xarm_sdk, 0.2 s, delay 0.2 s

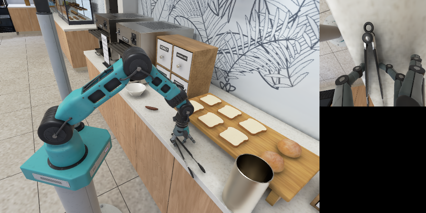R 488 237 16, 1 -2 -100, 83 56 0, 25, tips 0 -21 121, 19 80 114, 0 19 122, -19 80 114. Camera 502 -450 685, -15 82 -55, 98 21 5
arm.set_servo_cartesian([488.5, 236.8, 16.4, -179.8, 0.9, 124.4])
arm.set_gripper_position(199)
arm.move_thumb(0.0, -21.0, 121.3)
arm.move_index(19.3, 79.5, 114.0)
arm.move_middle(0.0, 18.5, 122.4)
arm.move_ring(-19.3, 79.5, 114.0)

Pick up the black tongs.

arm.set_servo_cartesian([486.1, 233.9, 39.9, -179.7, 0.9, 124.4])
arm.set_gripper_position(63)
arm.move_thumb(0.0, -12.2, 119.4)
arm.move_index(19.3, 70.4, 119.9)
arm.move_middle(0.0, 7.8, 119.0)
arm.move_ring(-19.3, 70.4, 119.9)
